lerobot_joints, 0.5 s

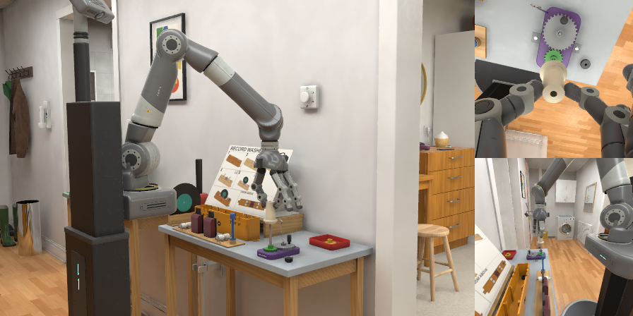R joints 51 14 13 120 -18 54 30, 402 -278 189, 1 0 -100, 17 -98 0, 24, tips 0 -25 175, 30 95 176, 0 22 177, -30 99 175. Torso joints 755. Camera -768 -1559 501, 62 78 -9, 78 -63 -1
{"j1.pos": 50.9, "j2.pos": 13.5, "j3.pos": 12.9, "j4.pos": 120.4, "j5.pos": -18.3, "j6.pos": 53.9, "j7.pos": 30.2, "grip.pos": 16, "thumb_x.pos": 0.0, "thumb_y.pos": -25.1, "thumb_z.pos": 175.2, "index_x.pos": 30.3, "index_y.pos": 94.7, "index_z.pos": 176.5, "middle_x.pos": 0.0, "middle_y.pos": 22.3, "middle_z.pos": 177.5, "ring_x.pos": -30.3, "ring_y.pos": 99.1, "ring_z.pos": 174.9, "t1.pos": 755.1}

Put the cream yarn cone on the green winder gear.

{"j1.pos": 50.8, "j2.pos": 13.9, "j3.pos": 12.9, "j4.pos": 120.5, "j5.pos": -18.3, "j6.pos": 53.3, "j7.pos": 30.5, "grip.pos": 6, "thumb_x.pos": 0.0, "thumb_y.pos": -15.6, "thumb_z.pos": 172.4, "index_x.pos": 30.3, "index_y.pos": 94.2, "index_z.pos": 175.8, "middle_x.pos": 0.0, "middle_y.pos": 8.9, "middle_z.pos": 172.5, "ring_x.pos": -30.3, "ring_y.pos": 98.7, "ring_z.pos": 175.1, "t1.pos": 755.2}
